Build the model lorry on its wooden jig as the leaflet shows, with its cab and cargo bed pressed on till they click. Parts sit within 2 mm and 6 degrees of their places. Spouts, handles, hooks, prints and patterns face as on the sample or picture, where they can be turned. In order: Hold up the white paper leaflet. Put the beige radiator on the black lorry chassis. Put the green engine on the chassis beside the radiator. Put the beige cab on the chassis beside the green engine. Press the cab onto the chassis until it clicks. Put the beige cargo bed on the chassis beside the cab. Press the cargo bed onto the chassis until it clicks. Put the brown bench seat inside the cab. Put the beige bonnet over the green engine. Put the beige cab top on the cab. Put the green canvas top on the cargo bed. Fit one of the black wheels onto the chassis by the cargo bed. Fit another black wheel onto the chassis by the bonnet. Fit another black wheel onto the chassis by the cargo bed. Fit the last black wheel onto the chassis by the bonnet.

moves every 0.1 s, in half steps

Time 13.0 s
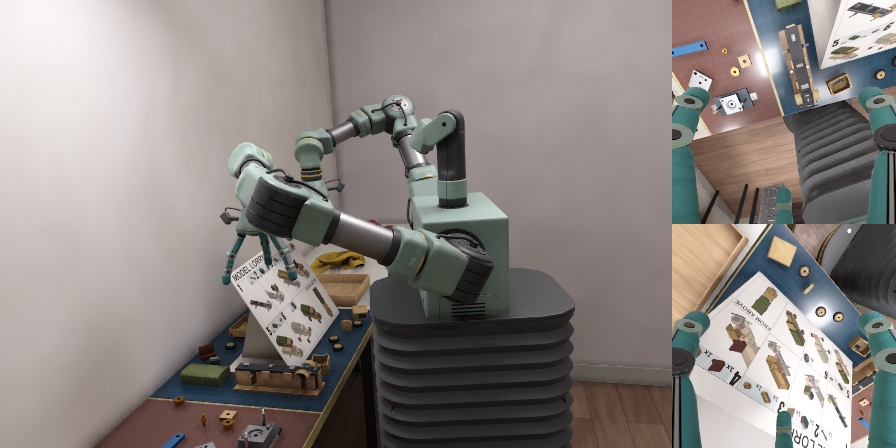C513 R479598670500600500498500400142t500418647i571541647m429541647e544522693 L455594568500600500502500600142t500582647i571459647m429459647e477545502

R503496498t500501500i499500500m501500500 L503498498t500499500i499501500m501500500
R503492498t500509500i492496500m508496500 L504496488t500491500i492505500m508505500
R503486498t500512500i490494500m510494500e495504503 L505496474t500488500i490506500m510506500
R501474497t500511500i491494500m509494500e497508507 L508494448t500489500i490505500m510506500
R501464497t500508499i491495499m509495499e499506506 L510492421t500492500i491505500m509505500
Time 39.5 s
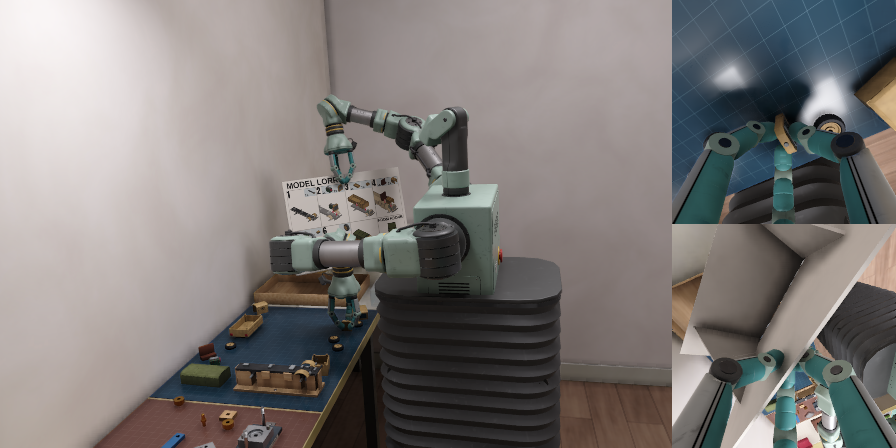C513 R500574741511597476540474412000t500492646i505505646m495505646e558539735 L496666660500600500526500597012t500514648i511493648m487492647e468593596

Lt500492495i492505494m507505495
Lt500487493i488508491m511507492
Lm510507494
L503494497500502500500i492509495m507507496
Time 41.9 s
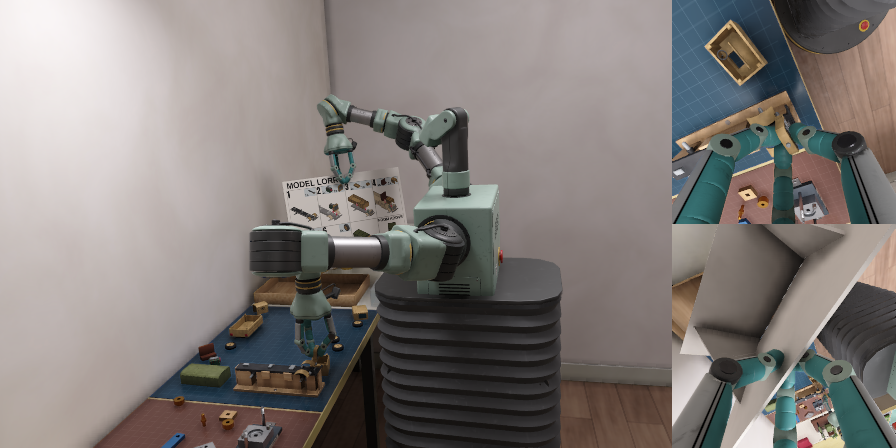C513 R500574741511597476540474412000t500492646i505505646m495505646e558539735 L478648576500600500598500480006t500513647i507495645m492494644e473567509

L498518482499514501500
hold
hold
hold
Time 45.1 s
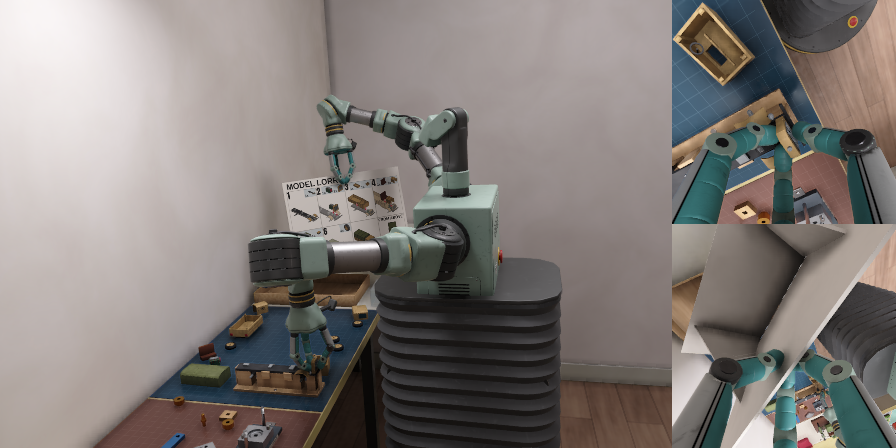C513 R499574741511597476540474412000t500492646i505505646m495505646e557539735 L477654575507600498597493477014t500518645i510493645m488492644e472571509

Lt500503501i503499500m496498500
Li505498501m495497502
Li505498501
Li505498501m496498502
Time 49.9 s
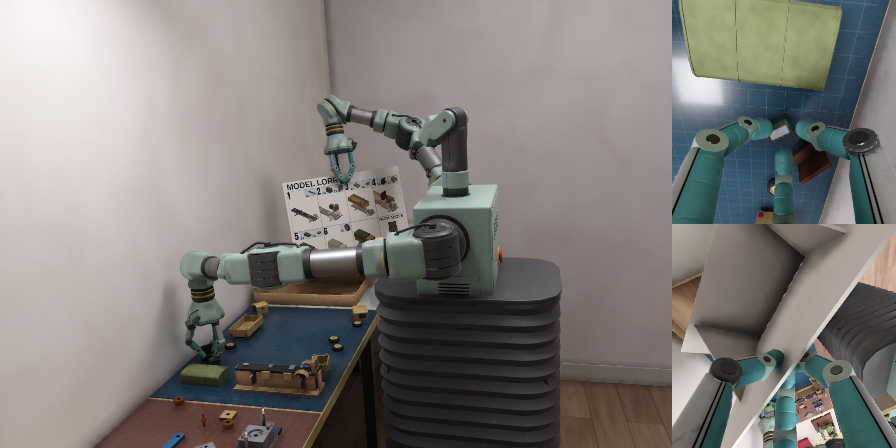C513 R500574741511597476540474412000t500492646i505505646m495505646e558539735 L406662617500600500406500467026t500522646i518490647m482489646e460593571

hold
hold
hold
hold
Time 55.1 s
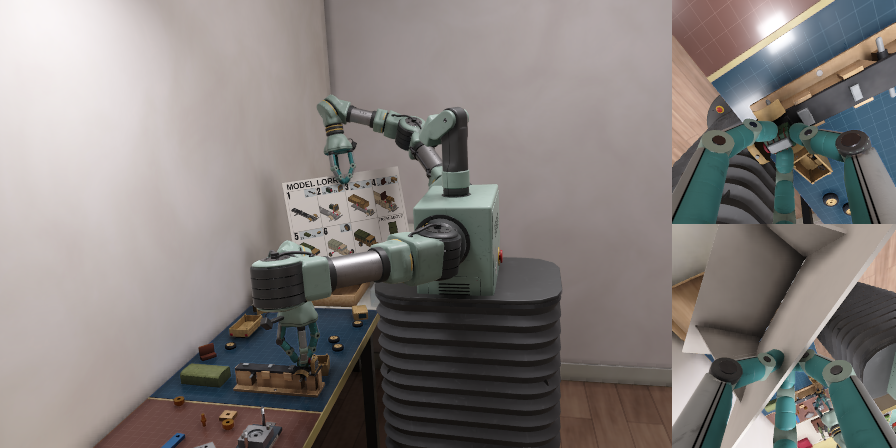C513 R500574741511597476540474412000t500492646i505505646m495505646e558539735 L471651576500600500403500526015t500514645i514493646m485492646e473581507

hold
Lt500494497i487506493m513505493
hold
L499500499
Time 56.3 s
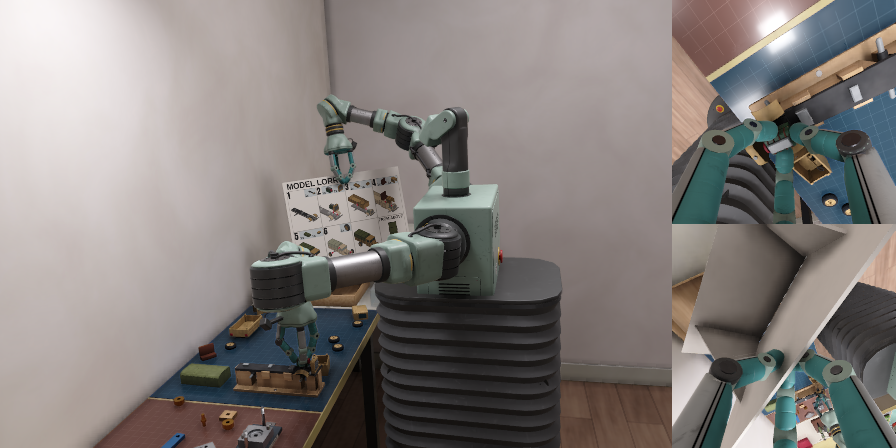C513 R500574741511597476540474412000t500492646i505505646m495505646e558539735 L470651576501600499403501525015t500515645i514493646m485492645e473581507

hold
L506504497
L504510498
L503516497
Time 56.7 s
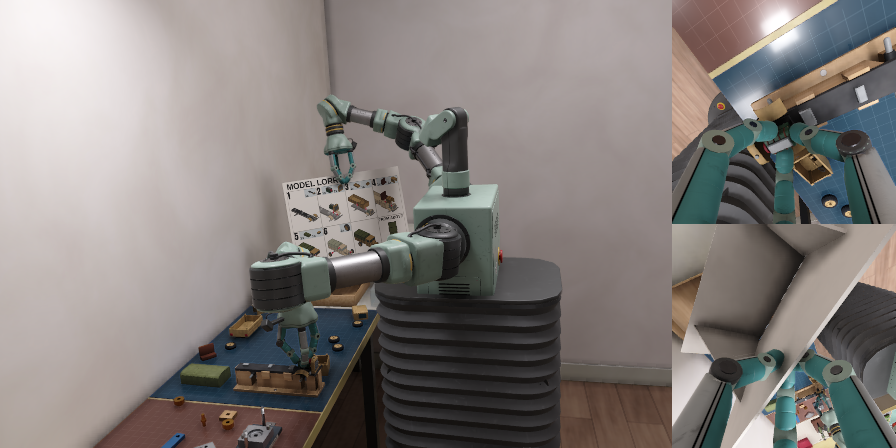C513 R500574741511597476540474412000t500492646i505505646m495505646e558539735 L471652576502600499403502523015t500515645i514493646m485492645e472582507

L503518497
hold
hold
hold
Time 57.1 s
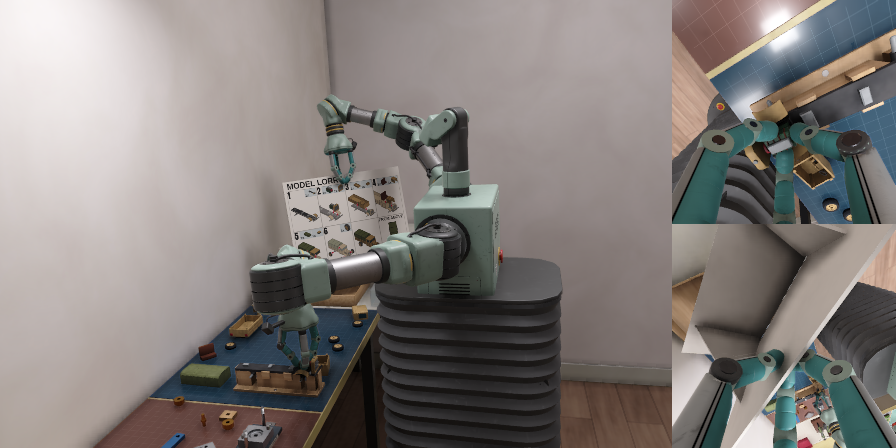C513 R500574741511597476540474412000t500492646i505505646m495505646e558539735 L471653576502600499403502523015t500515645i514493645m485492645e472583507

Lt500495498i490504495m509503496
Lt500498500i496501499m503501499
Lt500501500i501500500m499500500
Lt500502500i502499500m498499500
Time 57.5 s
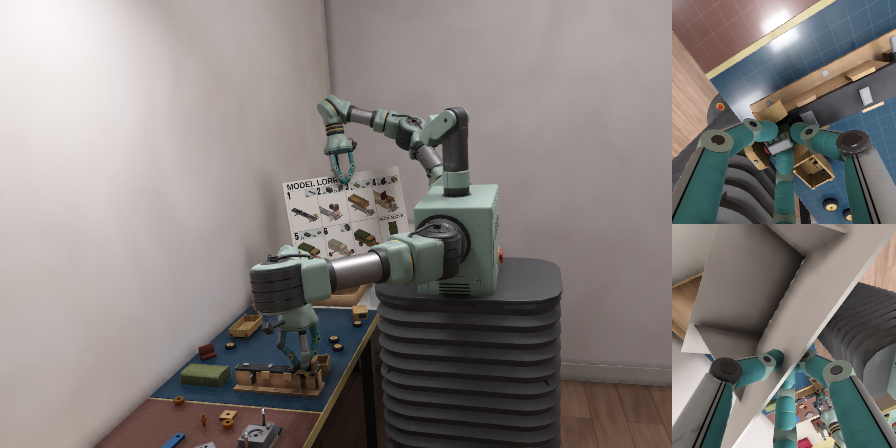C513 R500574741511597476540474412000t500492646i505505646m495505646e557539735 L471653576502600499403502523016t500515646i515493645m485492645e472583507

Lt500503499i503498500m497498500
Li503498501m497498501
Lt500502500
Li504498502m497498502
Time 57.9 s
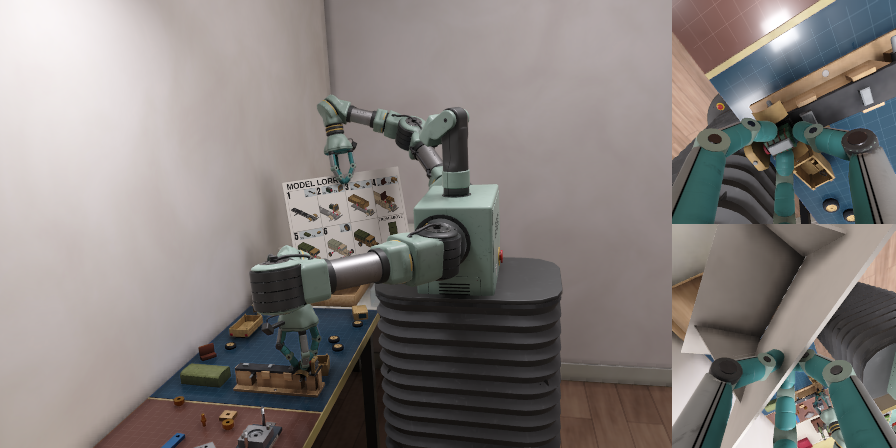C513 R500574741511597476540474412000t500492646i505505646m495505646e557539735 L471654576502600499403502523019t500518645i515493644m484492643e472583507

Lm496497502
L503488497i505497502
L504474496501500501500i505497503m495497503
L507466496i505497503m495497503
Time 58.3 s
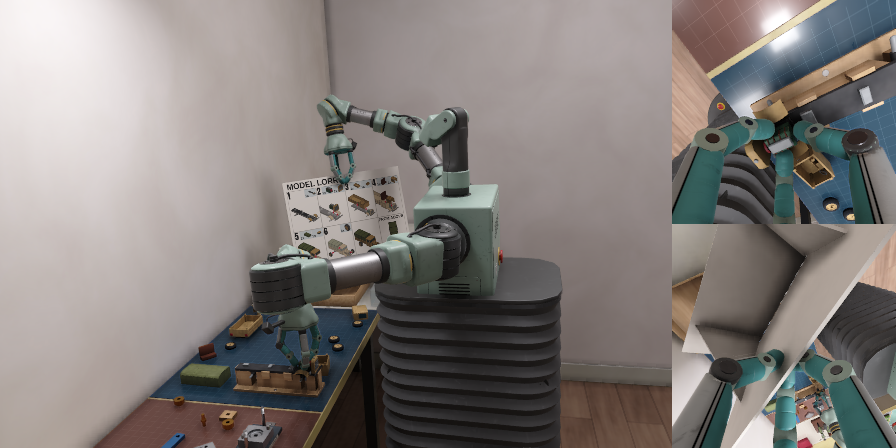C513 R500574741511597476540474412000t500492646i505505646m495505646e558539735 L471653576502600499403502523025t500519645i519491646m481490645e472582507

L510466495502500504500t500502501i501499501m500500501
Lt500503501i500499500m501500500
Lt500503501
L503494497501500501500
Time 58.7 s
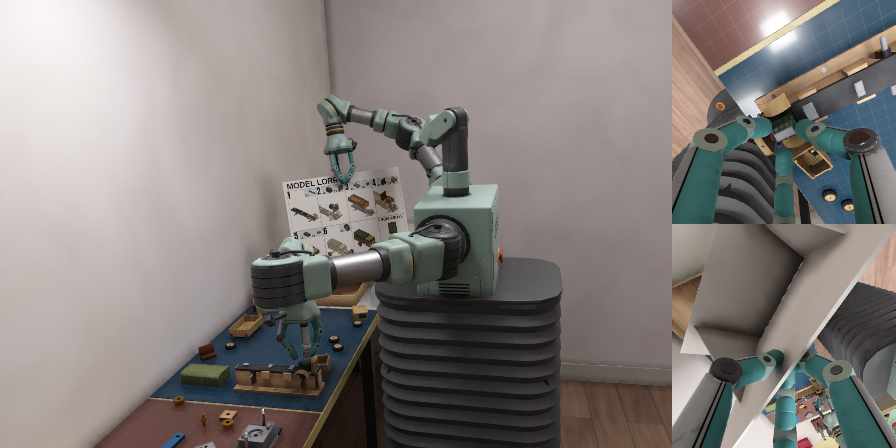C513 R500574741511597476540474412000t500492646i505505646m495505646e558539735 L472649576500600499403500523028t500521646i520489647m480489646e473580506

hold
Lt500501500
hold
Lt500496500i496502500m503501500
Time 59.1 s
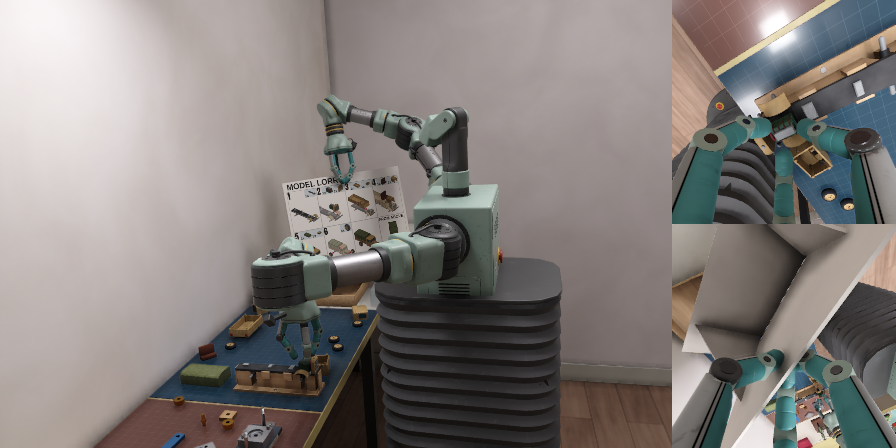C513 R500574741511597476540474412000t500492646i505505646m495505646e558539735 L472648576500600500403500523029t500523646i520489647m480489646e473580506

Lm504502500
Lt500496500i495502500
Lt500496500i495502500m504502500
Lt500496500i495502500m504502500
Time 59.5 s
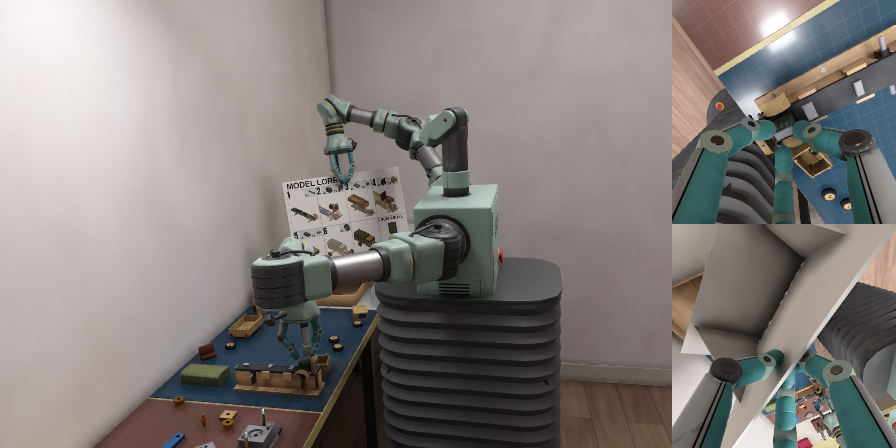C513 R500574741511597476540474412000t500492646i505505646m495505646e558539735 L472648576500600500403500523019t500518646i515491647m484491646e473580506

Lt500496500i495503500m504502500
Lt500496500i495503500m504502500
Lt500496500i495503500m504502500
Lt500496500i495503499m504503500
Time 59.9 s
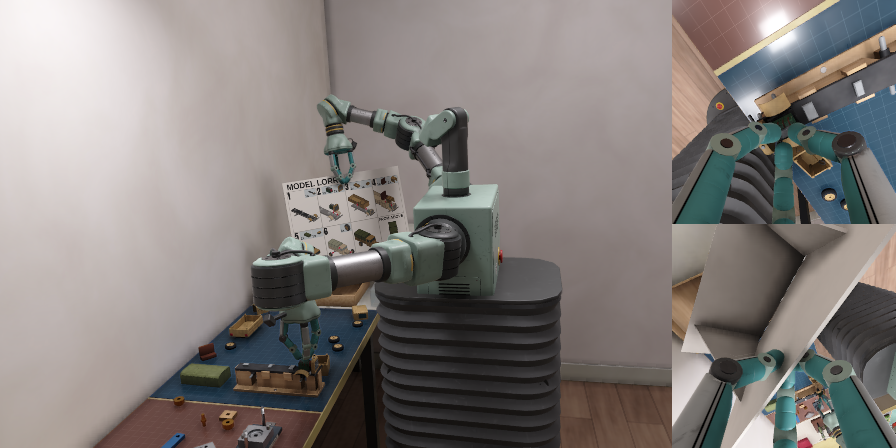C513 R500574741511597476540474412000t500492646i505505646m495505646e558539735 L472649576500600500403500523008t500512646i509494647m489493646e473580506

Lt500496500i495503499m504503500
Lt500496500i496503500m504503500
Lt500496500i497502500m504502500
Lt500495500m505503500
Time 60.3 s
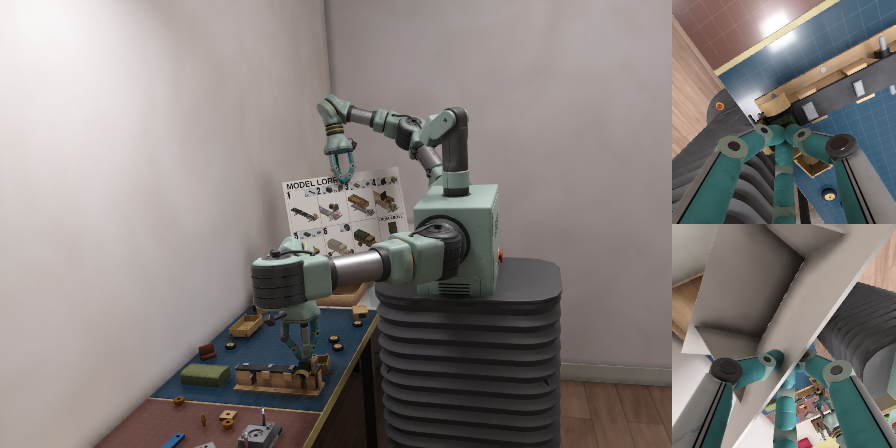C513 R500574741511597476540474412000t500492646i505505646m495505646e558539735 L472648576500600500403500523000t500509647i506496647m492496647e473580506

L501504499t500497498i495503497m505502497
L501510499t500495497i493504496m506503496
L503518497m506504496
L503524497t500495498
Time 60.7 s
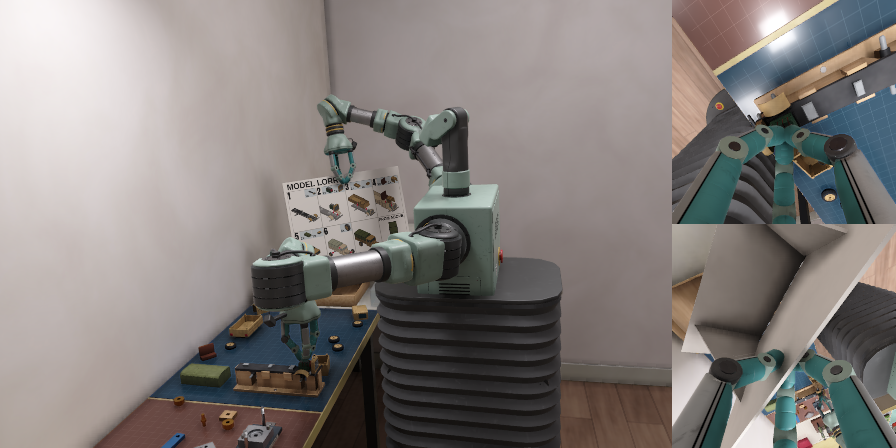C513 R500574741511597476540474412000t500492646i505505646m495505646e558539735 L472649576500600500403500523000t500508647i505497647m493496647e473581506

L503522497t500487494i484510490m516509490
Lt500479487i474515479m526515480
L501510496t500475484i470518474m530517475
L501498496
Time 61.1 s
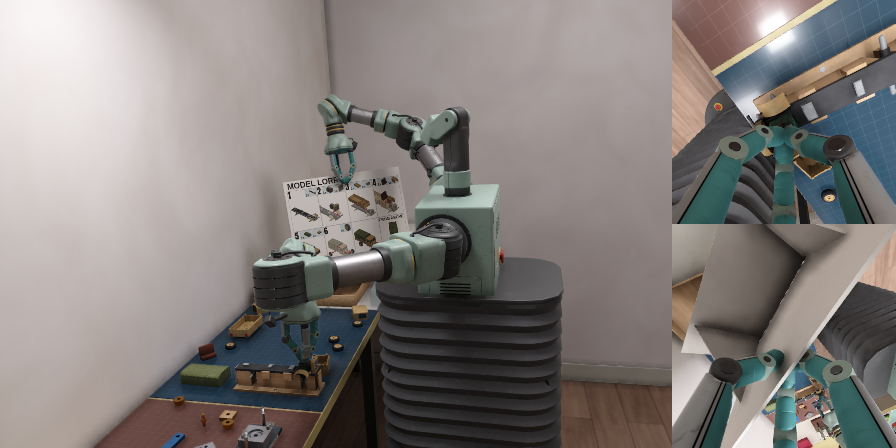C513 R500574741511597476540474412000t500492646i505505646m495505646e557539735 L472649576499600500403499523000t500506646i504497646m494497646e473581506

L501484496
L503474497
L503472497
hold
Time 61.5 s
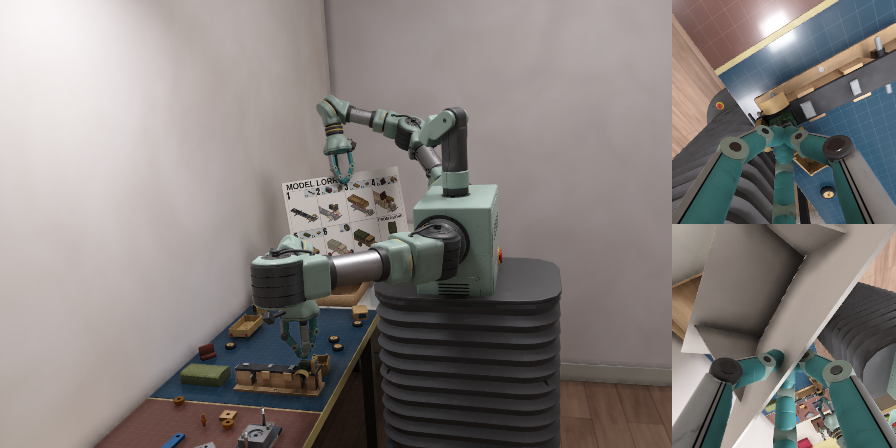C513 R499574741511597476540474412000t500492646i505505646m495505646e558539735 L472647576500600500403500523000t500506646i504497646m494497646e473579506

hold
L503494497
hold
hold
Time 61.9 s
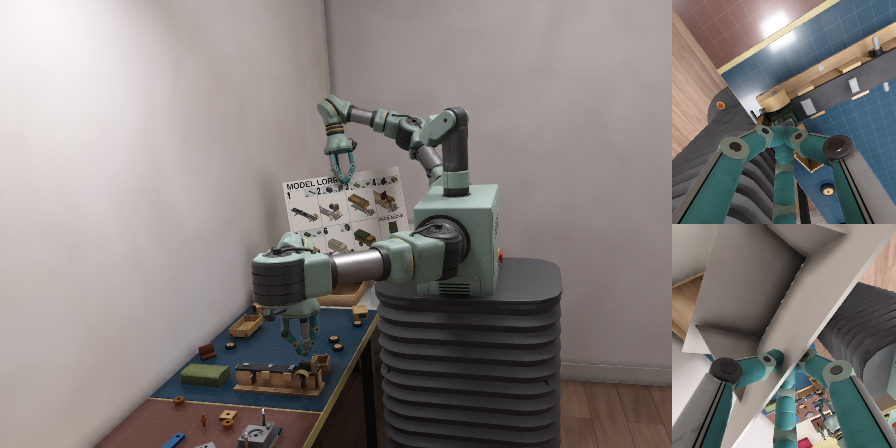C513 R500574741511597476540474412000t500492646i505505646m495505646e558539735 L472646576500600500403500523000t500506646i504497646m494497646e473579506

L503492500500510500500t500480487i474515478m526515479
L503488503500522500500t500493493i486508488m513508488
L506486508500544500500t500517499i513492499m487493499
L507488513500564500500t500536501i527484501m474485501
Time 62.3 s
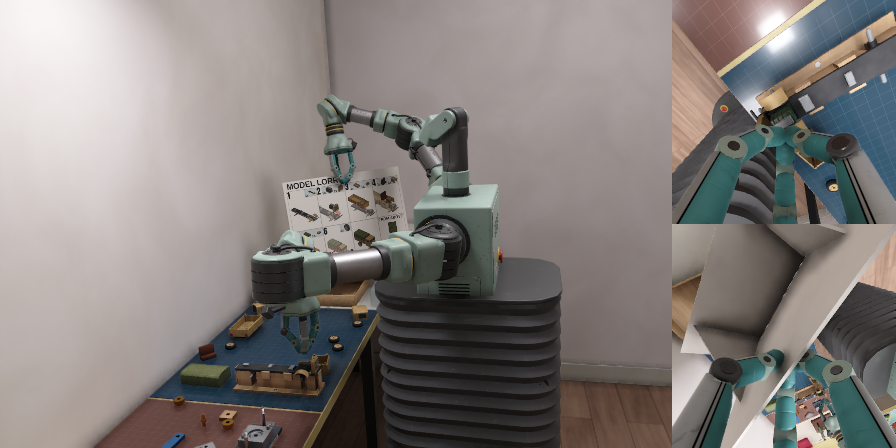C513 R500574741511597476540474412000t500492646i505505646m495505646e558539735 L473644577500600500405500532000t500510645i506497645m493497644e473578507

L510492518500584500500t500532502i532480502m469482502
L513498524500598500500t500523501i525485502m476486502
L515502528500608500500t500508500i513493500e481478537
L516506529501612499500e481480540
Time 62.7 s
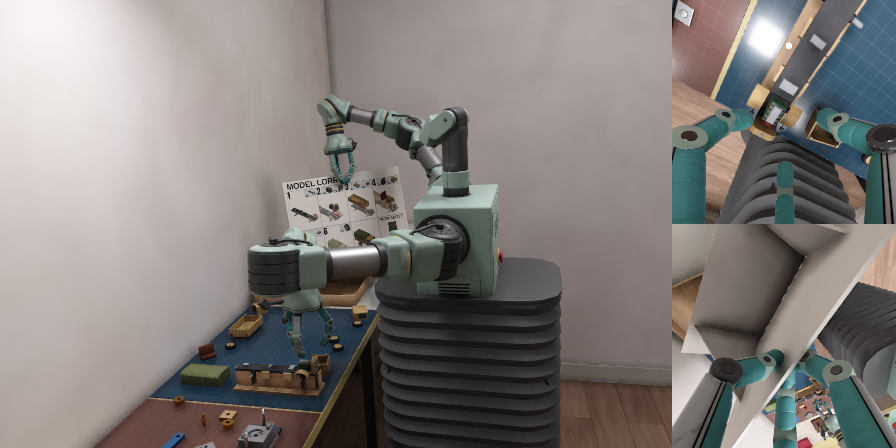C513 R500574741511597476540474412000t500492646i505505646m495505646e558539735 L474644580500600500432500573069t500544647i536478647m463480647e471575511

L516510529500614500500m499498500e481478540
L516512529500614500500
L516514529500614500500
L518516531501614499500t500499500i499501500m501500500
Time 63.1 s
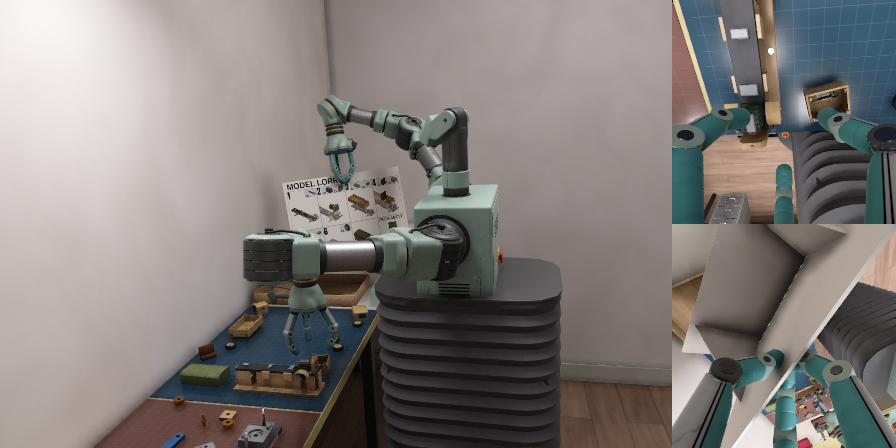C513 R500574741511597476540474412000t500492646i505505646m495505646e558539735 L476646585500600499487501599072t500544647i538478647m462478647e468572518

L518516531501614499500
L518518531501614499500
L518520531501614501500
L516522529501614501500
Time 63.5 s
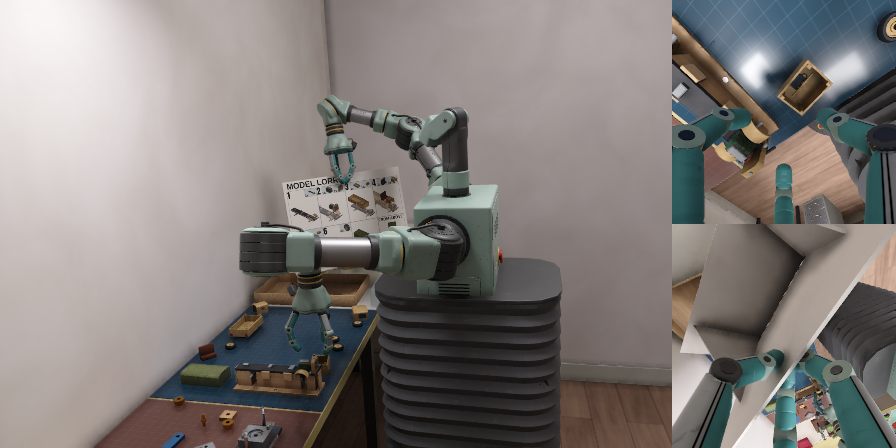C513 R500574741511597476540474412000t500492646i505505646m495505646e558539735 L479649591500600500547500588070t500543647i537479647m463478647e465570525

L516522529500614500500
L516524529501614499500
L516524529501608499500e487488554
L515524525500600500500e489490553
